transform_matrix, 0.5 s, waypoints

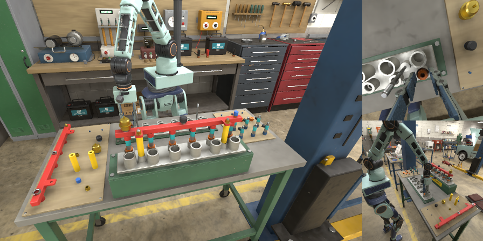R 322 -347 62, -1 0 -100, -25 -97 1, 35. Base. Camera 1110 -516 567, -73 43 -54, 49 87 3
matrix: 0.968 -0.253 -0.011 0.322 -0.253 -0.968 -0.003 -0.347 -0.010 0.005 -1.000 0.062; gripper: 0.035
base: 0.000 0.000 0.000

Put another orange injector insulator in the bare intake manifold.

matrix: 0.967 -0.253 -0.010 0.322 -0.253 -0.967 -0.003 -0.345 -0.009 0.006 -1.000 0.074; gripper: 0.037
